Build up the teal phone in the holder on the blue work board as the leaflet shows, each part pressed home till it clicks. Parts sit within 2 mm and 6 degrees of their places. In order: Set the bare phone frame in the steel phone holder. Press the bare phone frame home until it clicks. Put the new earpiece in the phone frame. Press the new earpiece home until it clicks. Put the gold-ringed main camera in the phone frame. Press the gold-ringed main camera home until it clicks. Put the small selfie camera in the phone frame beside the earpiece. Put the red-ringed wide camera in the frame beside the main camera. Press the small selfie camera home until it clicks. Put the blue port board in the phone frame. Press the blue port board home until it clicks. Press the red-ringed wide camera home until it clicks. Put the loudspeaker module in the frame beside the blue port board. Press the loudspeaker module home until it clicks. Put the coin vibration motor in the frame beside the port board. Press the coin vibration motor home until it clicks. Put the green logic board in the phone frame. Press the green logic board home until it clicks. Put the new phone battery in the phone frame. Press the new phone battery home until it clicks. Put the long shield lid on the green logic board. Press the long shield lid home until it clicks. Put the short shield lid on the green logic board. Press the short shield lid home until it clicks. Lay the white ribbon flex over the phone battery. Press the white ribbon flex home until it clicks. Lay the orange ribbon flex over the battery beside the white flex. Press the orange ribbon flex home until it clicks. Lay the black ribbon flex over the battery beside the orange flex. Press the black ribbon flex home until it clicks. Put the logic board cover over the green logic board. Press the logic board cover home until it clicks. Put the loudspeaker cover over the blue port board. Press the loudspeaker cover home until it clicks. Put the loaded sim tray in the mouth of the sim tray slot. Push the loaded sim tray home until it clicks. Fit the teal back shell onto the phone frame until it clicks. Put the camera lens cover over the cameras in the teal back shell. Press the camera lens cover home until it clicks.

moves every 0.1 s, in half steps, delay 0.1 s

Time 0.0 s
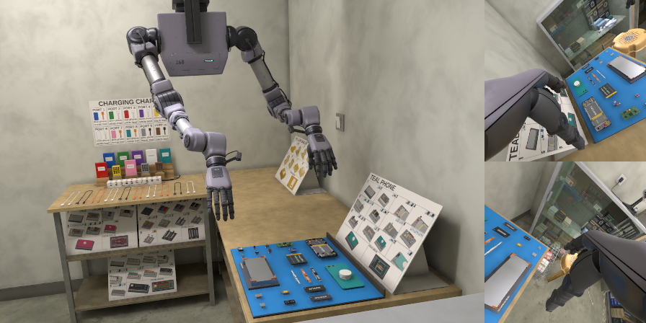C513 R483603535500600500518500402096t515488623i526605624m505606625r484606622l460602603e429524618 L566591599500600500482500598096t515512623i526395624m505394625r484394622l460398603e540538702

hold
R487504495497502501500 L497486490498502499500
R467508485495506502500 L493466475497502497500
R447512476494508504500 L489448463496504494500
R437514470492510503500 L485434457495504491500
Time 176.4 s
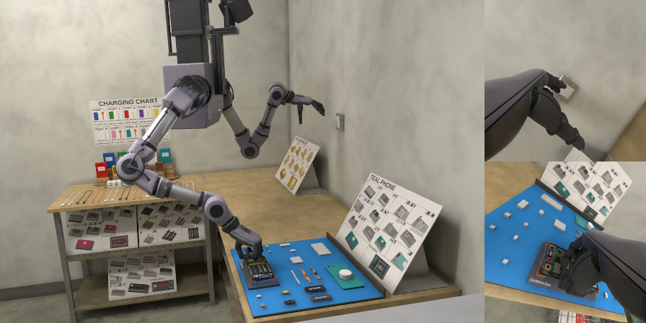C513 R501655550500600500600500498000t515538609i521550610m505543574r489540566l473538559e403574562 L583556723538591518408535516096t515512623i526395624m505394625r484394622l460398603e505591726

R502512512t500505499
R500512504t501502498i500497498m500500499r500500499
R497512501i500497498m500500497r500500497l500500498
R497514503
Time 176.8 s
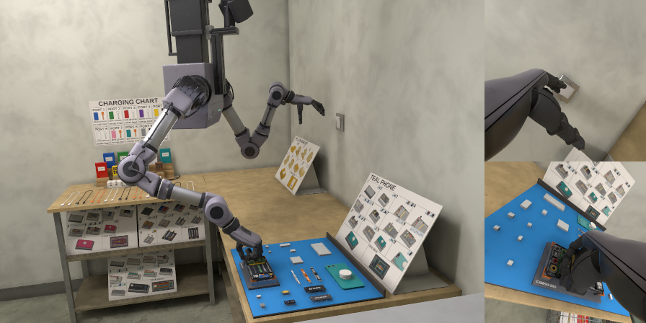C513 R501657551500600500600500498000t515540608i521550610m505543574r489540566l473538559e404576565 L583556723538591518408535516096t515512623i526395624m505394625r484394622l460398603e505591726

R495518502i500498499m500500498
R493520501i500499500
R492518503499500502500
hold
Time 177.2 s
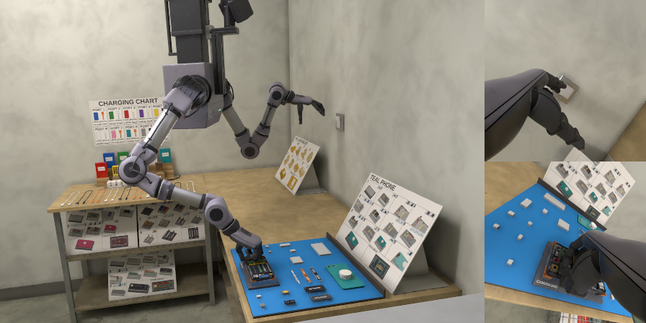C513 R501658552501600500600499498000t515539607i521549608m505543571r489540563l473538557e404577566 L583556723538591518408535516096t515512623i526395624m505394625r484394622l460398603e505591726

hold
R492508503
R493496501t501502501
R495486491t500499501i500502501m500500501r500500501l500500501
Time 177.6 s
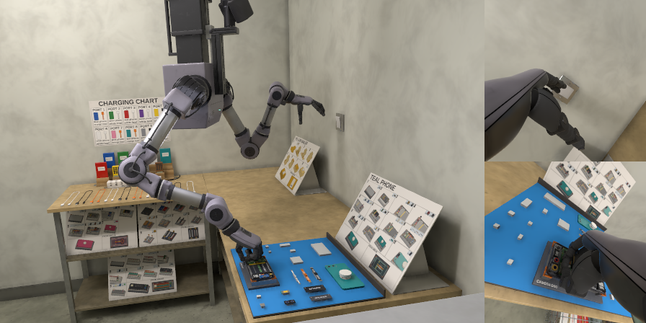C513 R501658552500600500600500498000t515540607i521550609m505543571r489540563l473538557e403576565 L583556723538591518408535516096t515512623i526395624m505394625r484394622l460398603e505591726

R500476478t500495501i501508501m500500502r500500502l500500502
R506472457t500492501i501511500m500500503r500500503l500500502
R511476442t500493500i501509500r500500502
R512482423500498500500
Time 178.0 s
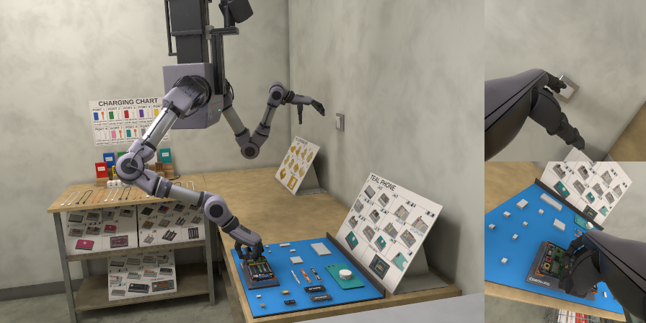C513 R501653546500600500600500498003t515534609i522559610m505543574r489540566l473538559e405569554 L583556723538591518408535516096t515512623i526395624m505394625r484394622l460398603e506591726

R515486409
R516490401
R516494396500498500500
R517500395
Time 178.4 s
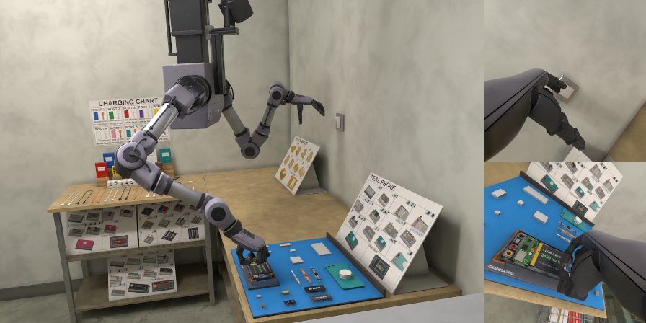C513 R504651526500600500600500499007t515531608i522562610m505543574r489540566l473538559e413558537 L583556723538591518408535516096t515512623i526395624m505394625r484394622l460398603e506591726

R517504395498498499500
R517510399
R516514407
R512518427500498500500
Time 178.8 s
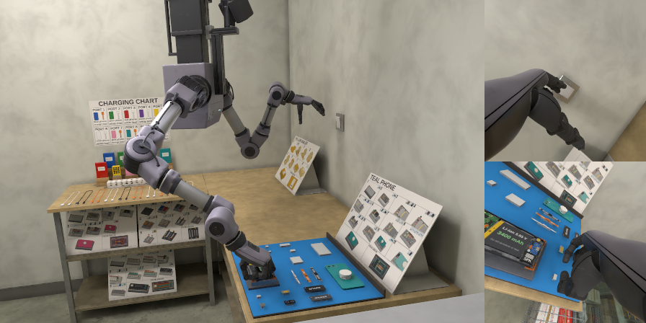C513 R507652504500600500600500500007t515531608i522562610m505543574r489540566l473538559e424558532 L583556723538591518408535516096t515512623i526395624m505394625r484394622l460398603e505591726

R508520447
R505518467
R502516484
R500512494
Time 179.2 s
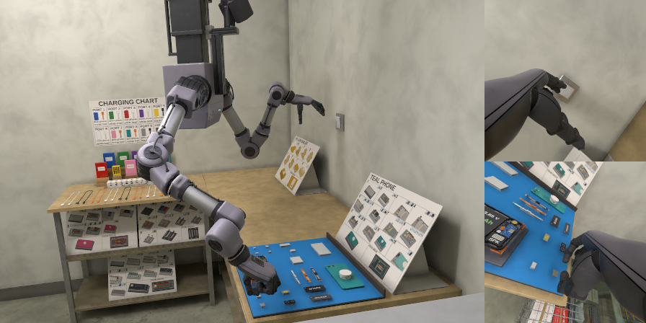C513 R509656493500600500600500501007t515531608i522562610m505543574r489540566l473538559e431563533 L583556723538591518408535516096t515512623i526395624m505394625r484394622l460398603e505591726

R501508498
hold
hold
hold
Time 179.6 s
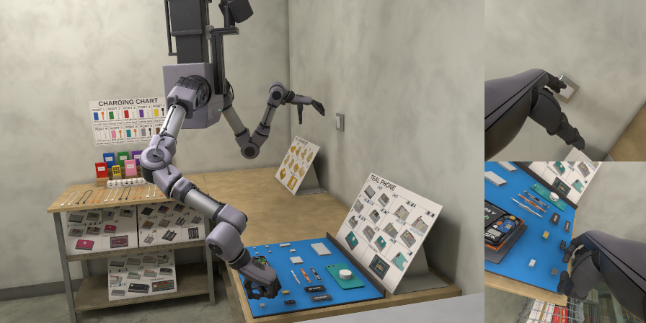C513 R509657493500600500600500501007t515531608i522562610m505543574r489540566l473538559e432564534 L583556723538591518408535516096t515512623i526395624m505394625r484394622l460398603e505591726

hold
hold
R498512504
R498524506
R500528506
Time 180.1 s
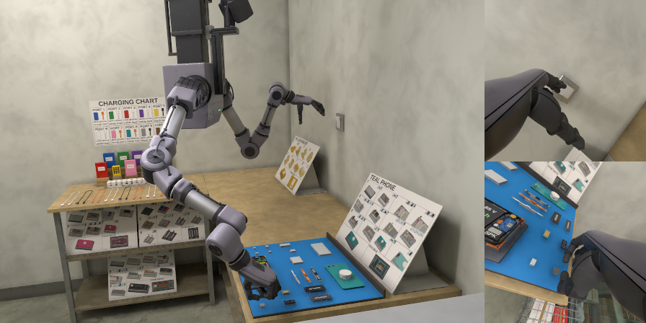C513 R509660494500600500600500501007t515531608i522562610m505543574r489540566l473538559e433566535 L583556723538591518408535516096t515512623i526395624m505394625r484394622l460398603e505591726

R501522503
R499516502
R500510500
hold
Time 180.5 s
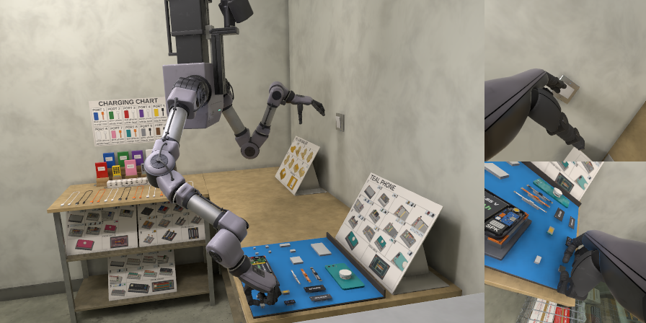C513 R509663494500600500600500501007t515531608i522562610m505543574r489540566l473538559e435569537 L583556723538591518408535516096t515512623i526395624m505394625r484394622l460398603e505591726

R500500500
hold
Rt500504500i499496500
Rt500506500i499495500
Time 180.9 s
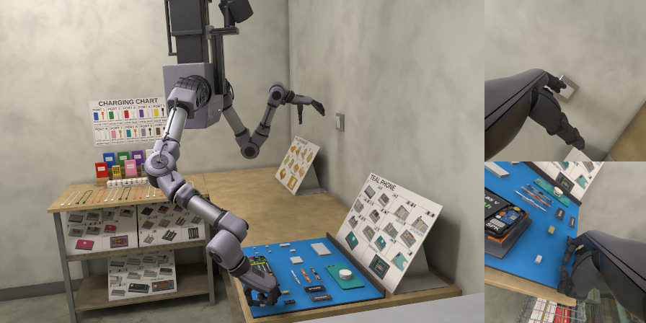C513 R509663494500600500600500501006t515532608i522561610m505543574r489540566l473538559e435569537 L583556723538591518408535516096t515512623i526395624m505394625r484394622l460398603e505591726

Ri499495500
Ri499495500
Rt501498499i500499499
Rt501500499i500498498m500500498r500500498l500500499
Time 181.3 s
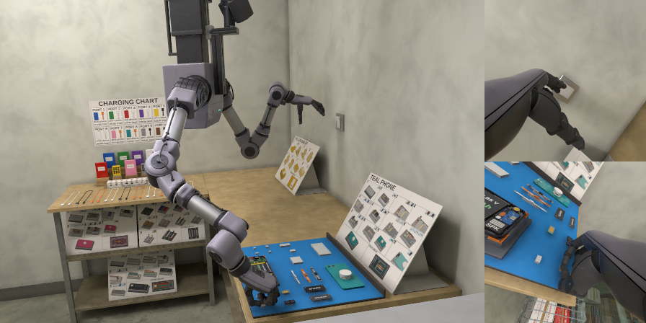C513 R509663494500600500600500501001t515534609i522556610m505543574r489540566l473538559e435569537 L583556723538591518408535516096t515512623i526395624m505394625r484394622l460398603e505591726

R499498502m500500497r500500497l500500498
R499490502t500503499i500497499m500500497r500500497l500500497
R500480506m500500497r500500497
R500470515m500500497r500501498l500501498
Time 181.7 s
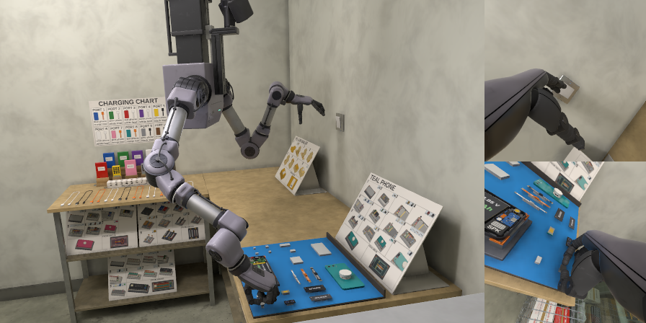C513 R509661495500600500600500501001t515534608i522556610m505544571r489540563l473538556e433568536 L583556723538591518408535516096t515512623i526395624m505394625r484394622l460398603e505591726

R501464530i500498499r500501498
R501466550
R502468570502500501500
R502472585
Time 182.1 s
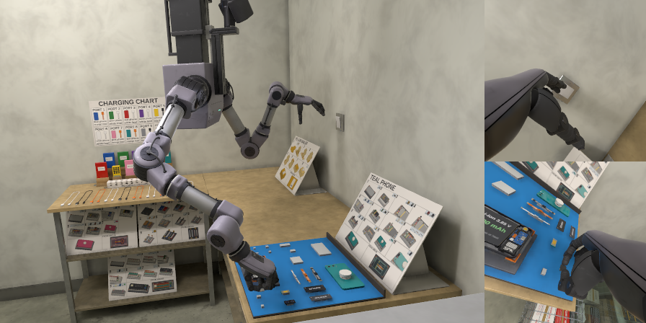C513 R509654505500600500600500501001t515534608i522556610m505544569r489541561l473539555e424561534 L583556723538591518408535516096t515512623i526395624m505394625r484394622l460398603e505591726

R502478596
R504484603503500499500
R503492605
R503498605
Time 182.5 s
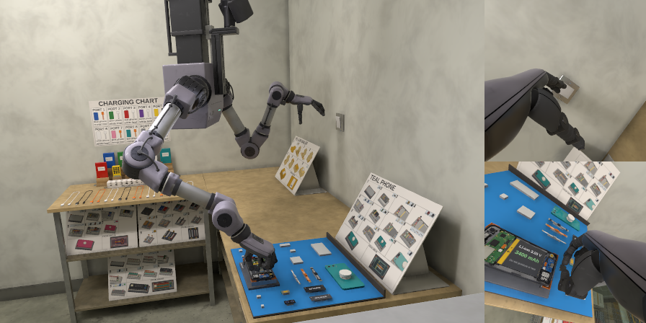C513 R510650526500600501600500501001t515534608i522556610m505544569r489541561l473539555e415563540 L583556723538591518408535516096t515512623i526395624m505394625r484394622l460398603e505591726

R502502602
R503506598
R504512581
R504516564
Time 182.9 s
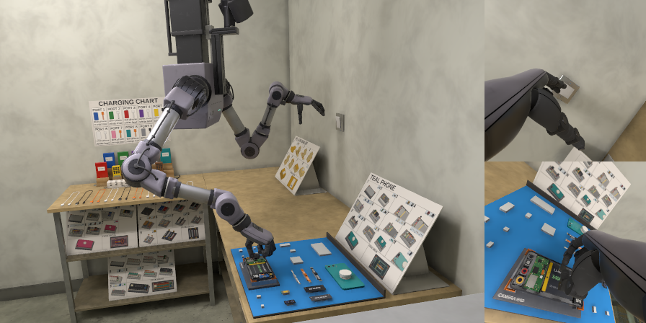C513 R511651547500600501600500501001t515534608i522556610m505544569r489541561l473539555e411576557 L583556723538591518408535516096t515512623i526395624m505394625r484394622l460398603e505591726

R502516544502500501500
R500516526
R500512511
R498508504
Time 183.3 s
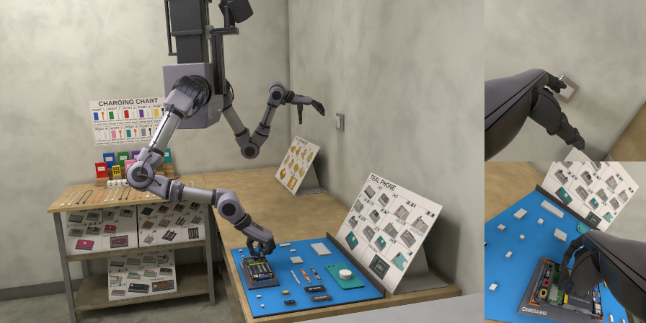C513 R511654553500600501600500501001t515534608i522556610m505544569r489541561l473539555e411582566 L583556723538591518408535516096t515512623i526395624m505394625r484394622l460398603e505591726

R500504500
hold
hold
hold
hold
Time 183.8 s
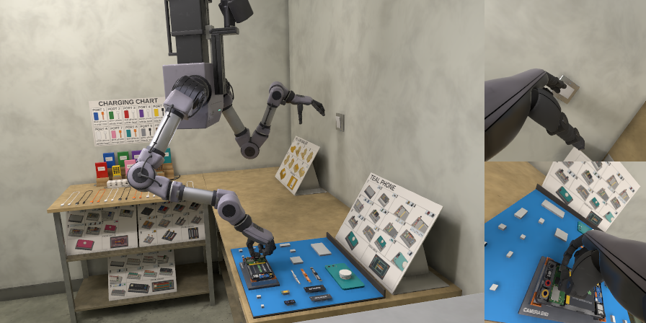C513 R511655553500600501600500501001t515534608i522556610m505544569r489541561l473539555e411582566 L583556723538591518408535516096t515512623i526395624m505394625r484394622l460398603e505591726

hold
R500506500
R500510500
R502512501
R501510498
hold
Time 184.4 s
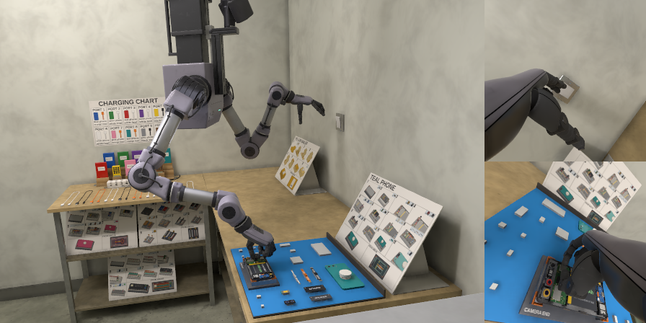C513 R511657553500600502600500501001t515534608i522556610m505544569r489541561l473539555e412583567 L583556723538591518408535516096t515512623i526395624m505394625r484394622l460398603e505591726

R500502500
Rt500501500i500499500
Rt500499500i500501500
hold
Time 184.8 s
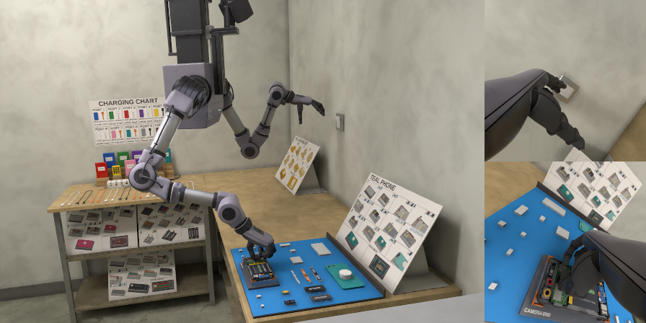C513 R511657553500600501600500501001t515534608i522556610m505544569r489541561l473539555e412583568 L583556723538591518408535516096t515512623i526395624m505394625r484394622l460398603e505591726

Rt500498500i500502500
Rt500498500i500502500
Rt500496500i500504501
Rt500498500i500505501
hold
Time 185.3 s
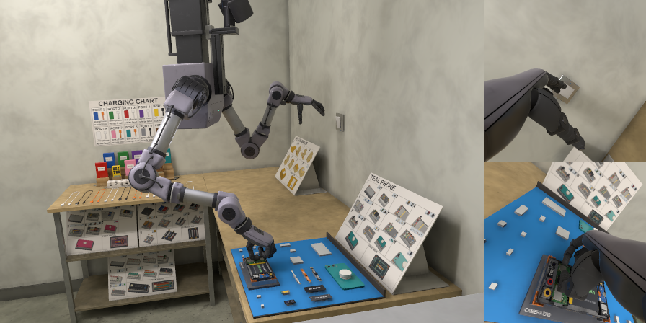C513 R511657553500600501600500501006t515531608i522559609m505544569r489541561l473539555e412583568 L583556723538591518408535516096t515512623i526395624m505394625r484394622l460398603e505591726

Ri500504501
hold
R500494500m500500502r500500502l500500501
R501488498t501503500i500498499m500500506r500499505l500499504
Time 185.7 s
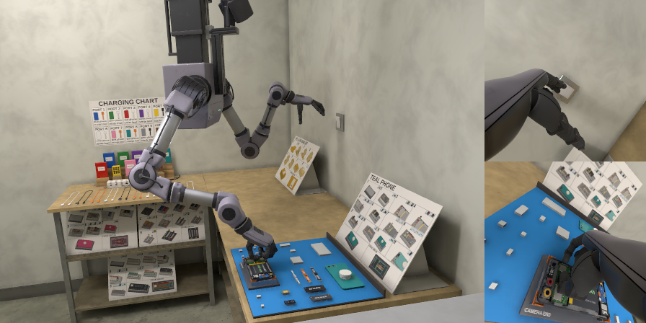C513 R511657553500600501600500501008t515530608i522563610m505544569r489541561l473539555e412583567 L583556723538591518408535516096t515512623i526395624m505394625r484394622l460398603e505591726

R499486493498502499500t500506500i499494499r500499505
R498488488498506499500t500505500
R497494490i500495500
R500498496498502499500t500502500i499495500
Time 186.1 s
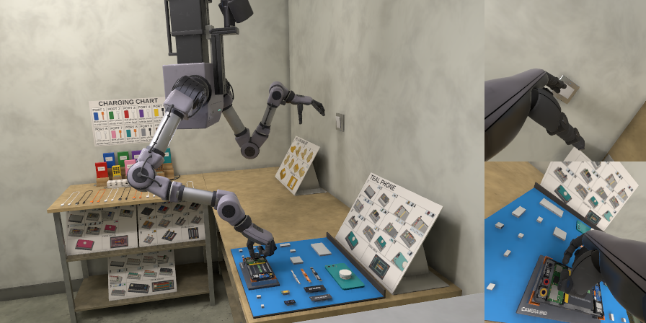C513 R511655552500600501600500498000t515535608i522557609m505543574r489540566l473538559e411581565 L583556723538591518408535516096t515512623i526395624m505394625r484394622l460398603e505591726

Rt500502500i499495500
R500500500t500503500i499495500
Rt500504500
Rt500504500i500498500
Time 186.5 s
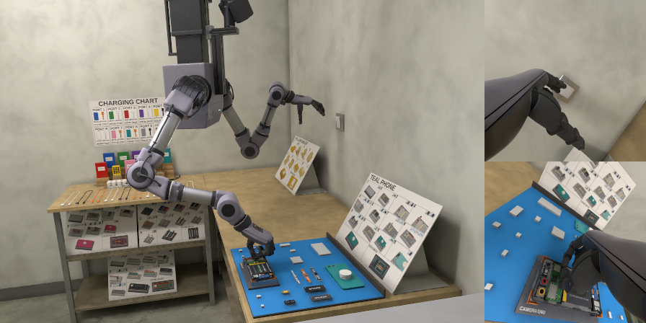C513 R511655551500600500600500498000t515538608i521551610m505544574r489540566l473538559e411581566 L583556723538591518408535516096t515512623i526395624m505394625r484394622l460398603e505591726

R499500502t500504500
R499506508t501501499i500498499m500500499
R498510514t501501498i500497498m500500497r500500498l500500499
R501512513t501501499r500500497l500500498
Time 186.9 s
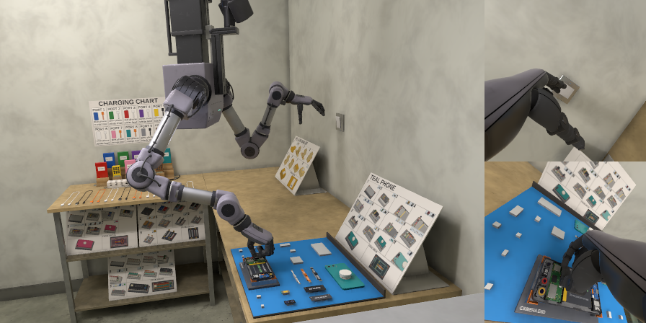C513 R510655552500600500600500498000t515540609i521551610m505544574r489540566l473538559e411583568 L583556723538591518408535516096t515512623i526395624m505394625r484394622l460398603e505591726

R500512504m500500497
R500514500i500498499r500501498
R497514501
R495516502t500501500
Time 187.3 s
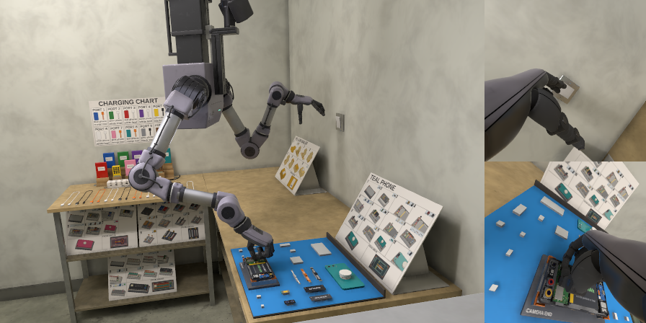C513 R511658553501600500600499498000t516540608i521550609m505544570r489541563l473538557e411584570 L583556723538591518408535516096t515512623i526395624m505394625r484394622l460398603e505591726

R493518501501502503500r500500501
R493518501501502503500i500499500m500500501
hold
hold
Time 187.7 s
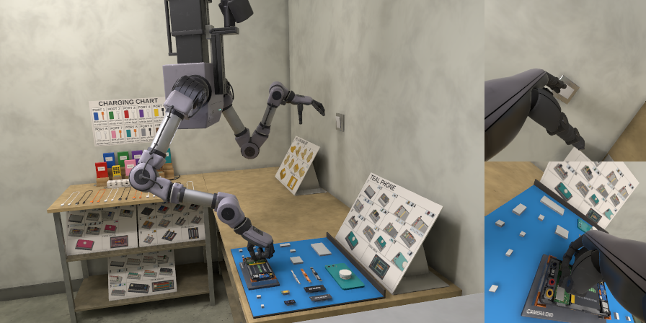C513 R511658553501600500600499498000t515539607i521550608m505544571r489541563l473538557e411584570 L583556723538591518408535516096t515512623i526395624m505394625r484394622l460398603e505591726

R493508501
R495496502i500499501
R502484496t500499501i500501501
R512472487t500496501i500506501m500500502r500499502l500500501
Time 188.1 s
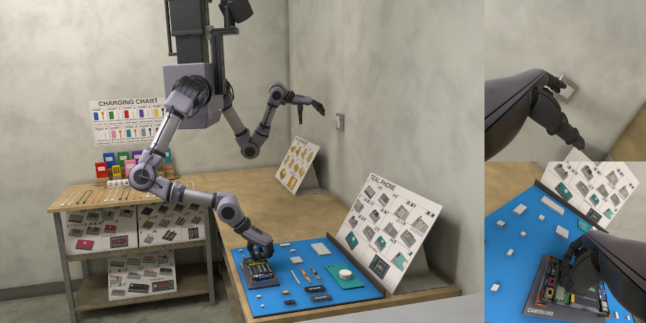C513 R510657553500600500600500497000t515539608i521551609m505544571r489541563l473538557e411583569 L583556723538591518408535516096t515512623i526395624m505394625r484394622l460398603e506591726

R530468473t500494500i501509500m500500503r500499503l500500502
R545474464500498500500i501508500
R560482453500496500500
R571488442
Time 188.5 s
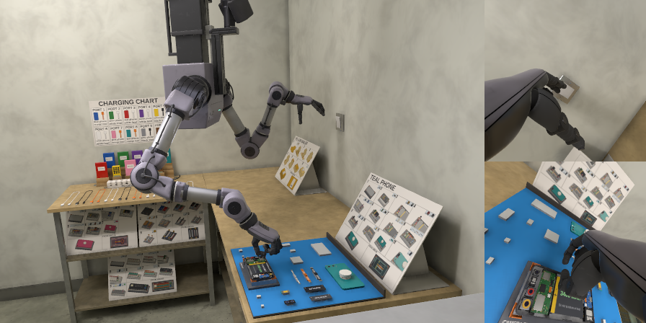C513 R519651546500600500600500499003t515534608i522560609m505544574r489540566l473538559e418583561 L583556723538591518408535516096t515512623i526395624m505394625r484394622l460398603e506591726

R574498439500498500500t500499500
R573508443500496500500
R560516453
R545522462
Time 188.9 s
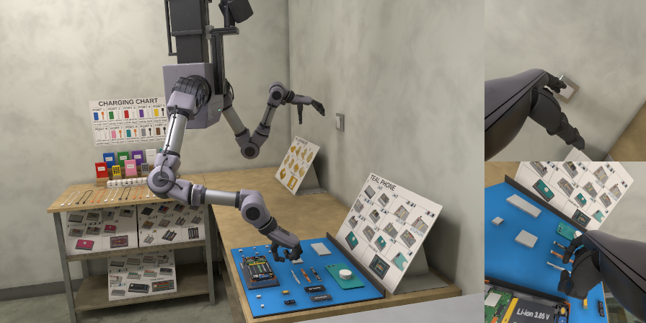C513 R534652534500600501600500501004t515533608i522560610m505544574r489540566l473538559e435586556 L583556723538591518408535516096t515512623i526395624m505394625r484394622l460398603e505591726

R523522479498500499500
R512518492
R503512497
R501508498
